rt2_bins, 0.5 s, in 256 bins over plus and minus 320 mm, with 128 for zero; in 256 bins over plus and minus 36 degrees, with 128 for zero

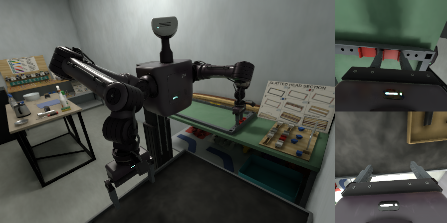R 386 -478 1041, 0 0 -100, 0 -100 0, 110. L 278 445 848, 6 1 -100, 0 -100 -1, 46. Base. Camera 732 -625 1441, -69 60 -40, 68 72 -9

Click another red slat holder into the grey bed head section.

0 128 128 128 128 128 128 0 128 128 129 128 128 128 171 128 128 128
